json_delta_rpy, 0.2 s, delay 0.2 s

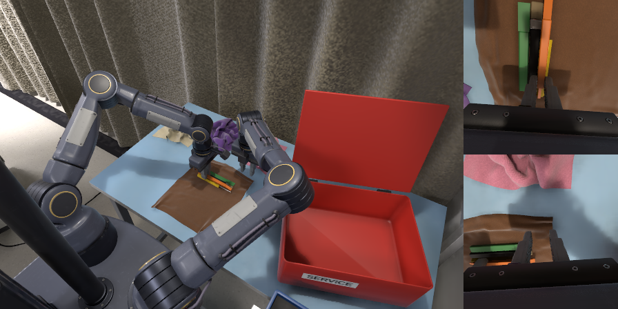R 555 -118 63, 0 0 -100, 1 -100 0, 27. L 478 14 35, 0 0 -100, -100 1 0, 11. Base. Camera -66 -451 868, 59 38 -72, 54 -84 0

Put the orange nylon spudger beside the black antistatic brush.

{"left": {"position": {"x": 4.6, "y": -1.3, "z": -0.2}, "rotation": {"roll": 0.0, "pitch": 0.0, "yaw": 0.9}, "grip": 0.49}}
